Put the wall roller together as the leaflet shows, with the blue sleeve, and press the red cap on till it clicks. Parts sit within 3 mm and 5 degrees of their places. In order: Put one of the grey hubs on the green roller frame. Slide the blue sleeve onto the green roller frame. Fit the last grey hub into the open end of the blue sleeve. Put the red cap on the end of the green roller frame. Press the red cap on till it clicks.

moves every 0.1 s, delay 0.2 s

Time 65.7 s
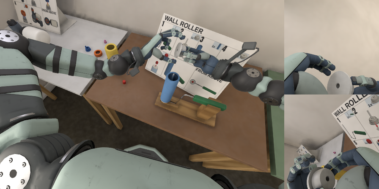C561 R535571331403478509497546589030t513517605i520560606m506559605r492536547e620543252 L531569332597522490477572435063t513499605i520423605m505423606r492466555e418555312 E513561

Lt500494500i500506500m500507500
Lt500491500i500509500m500510500
Lt500489500i500510500m500511500
Lt500490500i500504500m500505500
Lt500502500i500505500m500505500
Lt500499500i500502500m500502499
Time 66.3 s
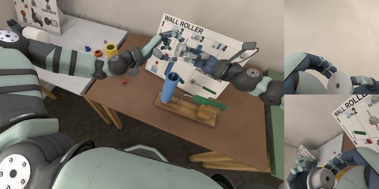C561 R535571331403478509497546589030t513517605i520560606m506559605r492536547e620543252 L531569332597522490477572435046t513491605i520432606m505433606r492466555e418555312 E513561

Lt500494499i500504499m500504498r500500499
Lt501487498i500504499m500504498r500500497
Lm500505499
Lt501487498i499505499m500506499
